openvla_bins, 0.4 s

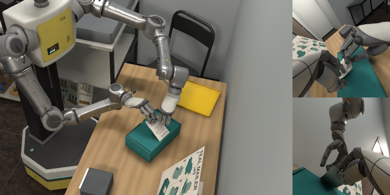R 30 102 1624, 58 81 5, 47 -28 -84, 0, tips 18 47 133, 24 59 134, 6 60 135, -12 56 130. L 87 101 1636, -3 65 76, 37 -70 61, 17, tips 16 -34 134, 25 -67 135, 6 -67 135, -11 -67 131. Base. Camera 2137, 5 -69 -72

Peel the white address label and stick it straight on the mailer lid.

120 138 145 135 124 134 0 128 128 128 128 128 128 128 128 128 128 128 128 107 167 123 128 130 129 43 128 128 128 128 128 128 128 128 128 128 128 128 128 128 128
